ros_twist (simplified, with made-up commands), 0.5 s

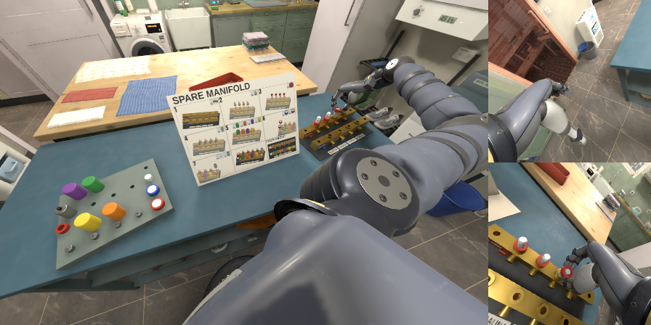R 245 -787 100, 0 0 -100, 98 -20 0, 19, tips 13 29 124, 24 62 125, 6 64 125, -11 43 56, -22 42 51. L 297 558 239, 0 0 -100, -88 -48 0, 96, tips 15 12 123, 21 -106 124, 4 -106 125, -13 -107 122, -28 -104 102. Base. Head -45 52. Camera 102 -53 521, 43 -43 -79, -71 -70 0

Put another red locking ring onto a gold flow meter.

right_twist: {linear: {x: 0.001, y: 0.000, z: -0.046}, angular: {x: 0.00, y: 0.00, z: -0.40}}
right_gripper: {position: 0.003}
right_thumb: {thumb_x: 0.004, thumb_y: 0.009, thumb_z: -0.006}
right_index: {index_x: 0.000, index_y: -0.004, index_z: -0.002}
right_middle: {middle_x: 0.001, middle_y: -0.004, middle_z: -0.004}
right_ring: {ring_x: 0.000, ring_y: 0.000, ring_z: 0.000}
right_little: {little_x: 0.000, little_y: 0.000, little_z: 0.000}
left_twist: {linear: {x: 0.000, y: 0.000, z: 0.000}, angular: {x: 0.00, y: 0.00, z: 0.00}}
left_gripper: {position: 0.096}
left_thumb: {thumb_x: 0.000, thumb_y: 0.000, thumb_z: 0.000}
left_index: {index_x: 0.000, index_y: 0.000, index_z: 0.000}
left_middle: {middle_x: 0.000, middle_y: 0.000, middle_z: 0.000}
left_ring: {ring_x: 0.000, ring_y: 0.000, ring_z: 0.000}
left_little: {little_x: 0.000, little_y: 0.000, little_z: 0.000}
cmd_vel: {linear: {x: 0.000, y: 0.000}, angular: {z: 0.000}}
head: {pan: 0.00, tilt: 0.00}
